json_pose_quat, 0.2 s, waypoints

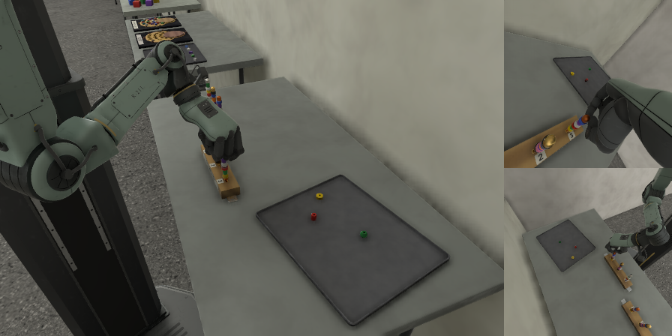R 84 339 103, 1 0 -100, 98 18 1, 0, tips 16 51 124, 26 64 130, 8 54 76, -13 51 67. Base. Camera 635 -65 594, -59 53 -61, 69 73 -3
{"arm": {"position": [0.084, 0.339, 0.103], "rotation": [0.001, 0.641, 0.768, 0.004], "gripper": 0.000, "thumb": [0.016, 0.051, 0.124], "index": [0.026, 0.064, 0.130], "middle": [0.008, 0.054, 0.076], "ring": [-0.013, 0.051, 0.067]}, "base": [0.000, 0.000, 0.000]}

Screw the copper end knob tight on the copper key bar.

{"arm": {"position": [0.081, 0.340, 0.102], "rotation": [0.002, 0.640, 0.768, 0.004], "thumb": [0.024, 0.061, 0.119], "index": [0.029, 0.046, 0.119], "ring": [-0.013, 0.051, 0.068]}}
